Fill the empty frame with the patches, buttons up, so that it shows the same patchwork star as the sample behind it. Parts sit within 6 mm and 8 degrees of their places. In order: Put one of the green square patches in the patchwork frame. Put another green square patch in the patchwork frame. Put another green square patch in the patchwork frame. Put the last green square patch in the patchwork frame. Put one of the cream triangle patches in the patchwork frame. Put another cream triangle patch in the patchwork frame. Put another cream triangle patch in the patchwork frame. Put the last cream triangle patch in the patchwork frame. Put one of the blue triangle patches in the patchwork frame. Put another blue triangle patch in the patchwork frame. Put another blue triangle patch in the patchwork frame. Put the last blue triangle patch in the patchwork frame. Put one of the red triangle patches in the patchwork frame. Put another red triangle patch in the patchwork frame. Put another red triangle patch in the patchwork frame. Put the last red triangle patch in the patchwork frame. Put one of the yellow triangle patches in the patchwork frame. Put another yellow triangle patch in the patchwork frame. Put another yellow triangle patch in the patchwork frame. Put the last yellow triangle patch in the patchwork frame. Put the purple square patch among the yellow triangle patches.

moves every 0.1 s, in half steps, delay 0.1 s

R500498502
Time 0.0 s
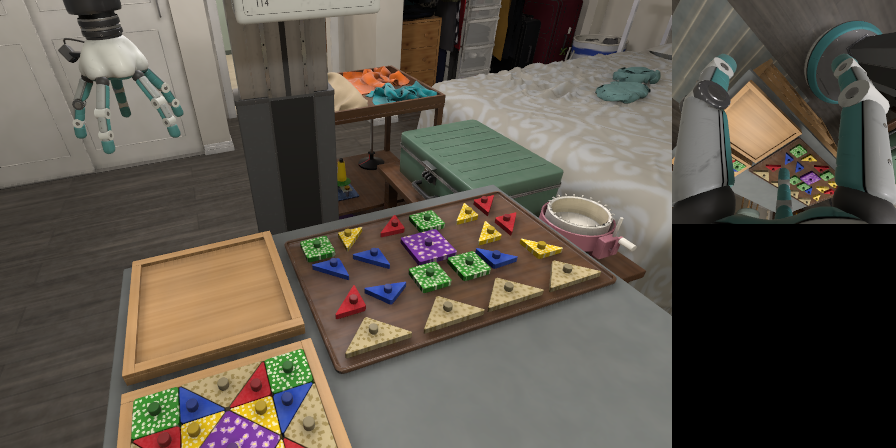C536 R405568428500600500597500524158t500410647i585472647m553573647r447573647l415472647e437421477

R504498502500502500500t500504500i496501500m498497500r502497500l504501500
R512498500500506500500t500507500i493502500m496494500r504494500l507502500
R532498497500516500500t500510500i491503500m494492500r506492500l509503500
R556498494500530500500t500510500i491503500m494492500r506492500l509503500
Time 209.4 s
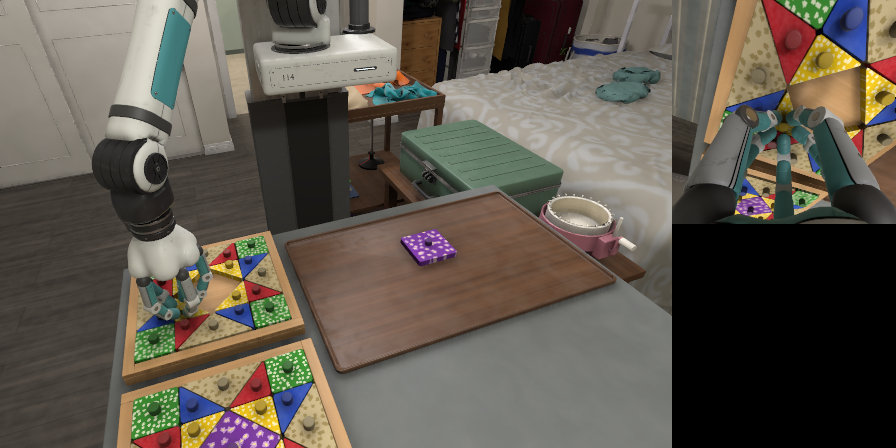C536 R431620368500600500599500487020t500482647i517495647m511514647r489514646l483495647e453488442

R528464513t500497500i503499500m502503500r499503500l497499500
R553472522
R581482533500498500500
R605492544r499501500
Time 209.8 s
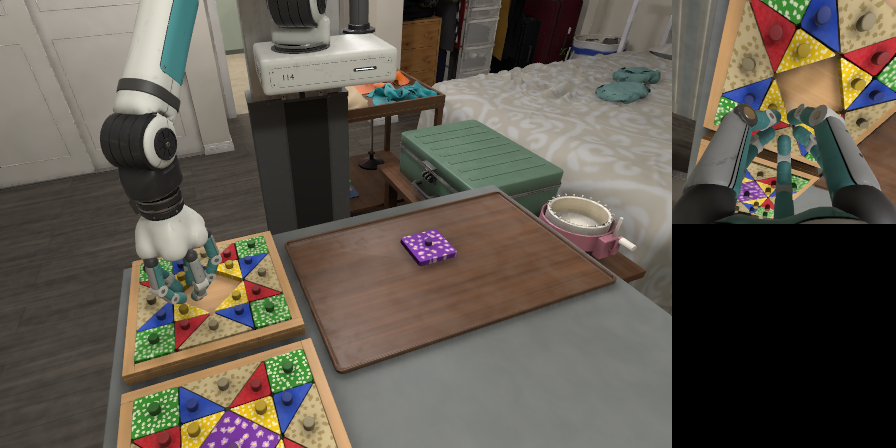C536 R440613372500600500599500487025t500479647i519494647m512516647r488517646l480494647e459480445

R616498548
R618498548
R620498550
R620498550500498500500
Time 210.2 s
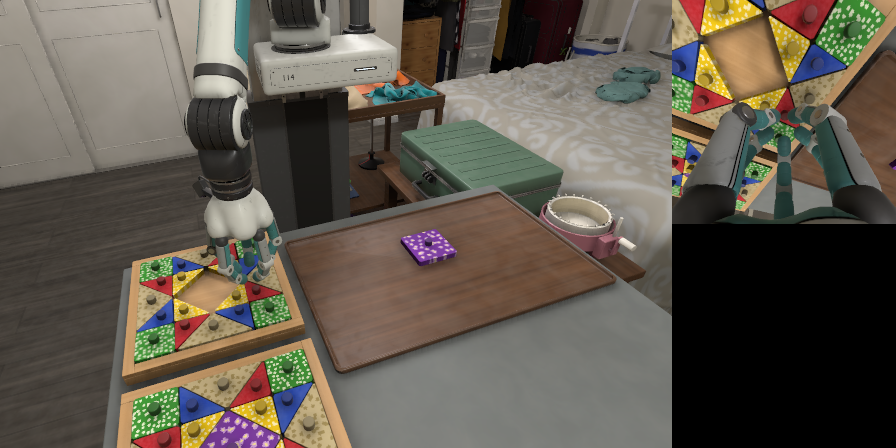C536 R462613380500600500599500488026t500479647i520494647m512517647r488517646l480494647e469474448

R620498550
R618498548
R618500548
R618500548500498498500
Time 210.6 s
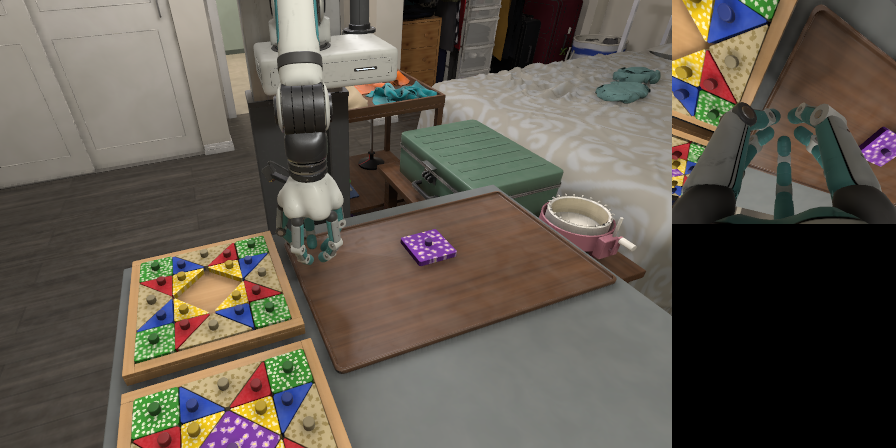C536 R492613392499600499599501489026t500479647i520494647m513517647r488517646l480494647e486468454

R618498550
R618496550
R618498548
R614500548
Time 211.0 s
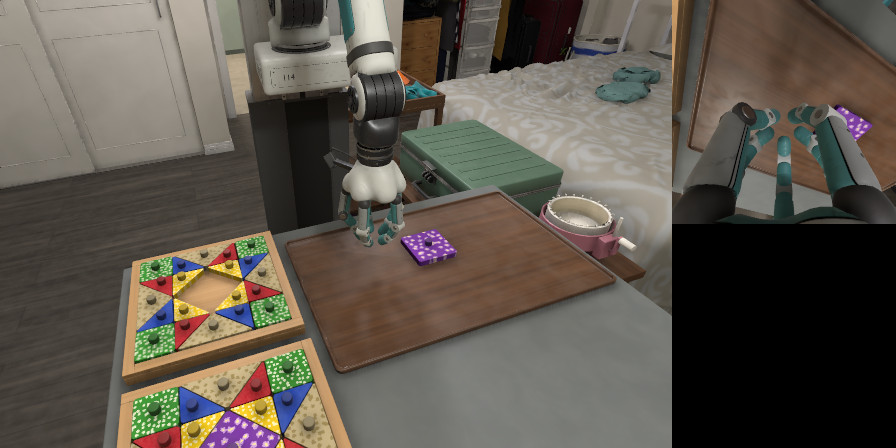C536 R519613403499600499599501490026t500479647i520494647m513517647r488517646l480494647e500467459

R599500541502498498500
R579500533
R549500522
R524498511
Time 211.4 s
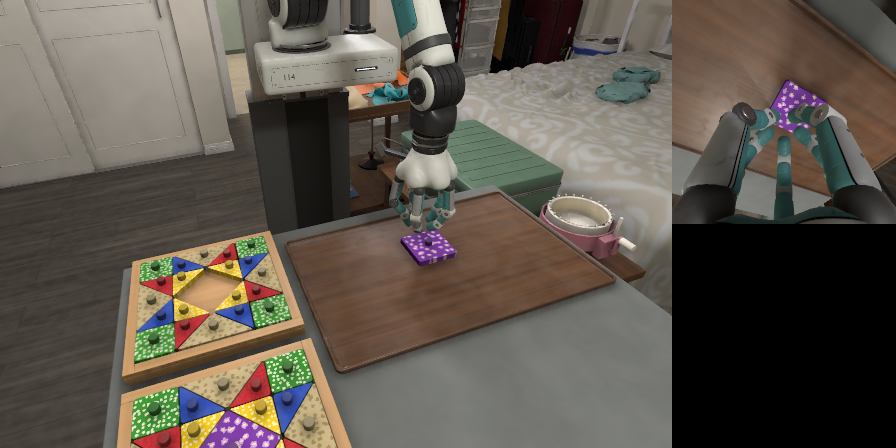C536 R538613411499600500600501490026t500479647i520494647m513517647r488517646l480494647e508467462

R508498504
hold
hold
hold
